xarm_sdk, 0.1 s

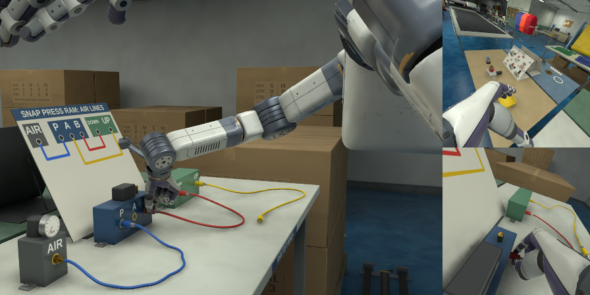R 649 -223 52, 37 0 -93, -1 -100 0, 0, tips 11 42 121, 15 65 127, 7 45 63, -10 43 56, -22 42 51. L 317 490 446, 69 -26 -68, -27 -96 9, 96, tips 15 12 123, 21 -106 124, 4 -106 125, -13 -107 122, -28 -104 102. Base. Camera 59 804 387, 35 -93 -14, -94 -35 0
right.set_servo_cartesian([648.7, -223.2, 52.4, -179.8, -21.6, -0.5])
right.set_gripper_position(0)
right.move_thumb(11.1, 41.7, 120.9)
right.move_index(14.7, 64.9, 126.8)
right.move_middle(6.8, 44.7, 62.8)
right.move_ring(-9.8, 42.8, 56.1)
right.move_little(-21.8, 42.1, 50.9)
left.set_servo_cartesian([317.0, 490.2, 445.9, 172.3, -47.0, -10.4])
left.set_gripper_position(850)
left.move_thumb(15.0, 12.0, 123.1)
left.move_index(21.1, -105.6, 124.2)
left.move_middle(4.0, -106.2, 125.3)
left.move_ring(-12.6, -106.9, 121.5)
left.move_little(-28.2, -104.4, 102.2)
base.move(0.0, 0.0, 0.0)

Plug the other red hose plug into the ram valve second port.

right.set_servo_cartesian([650.1, -224.0, 51.4, -179.4, -22.1, 0.1])
right.move_thumb(19.1, 70.3, 104.9)
right.move_index(24.0, 19.1, 101.9)
right.move_middle(6.7, 44.7, 62.7)
right.move_ring(-9.9, 42.9, 56.3)
right.move_little(-21.5, 42.1, 50.9)
left.set_servo_cartesian([320.0, 491.4, 444.3, 172.2, -46.8, -10.3])
base.move(0.0, 0.1, 0.0)
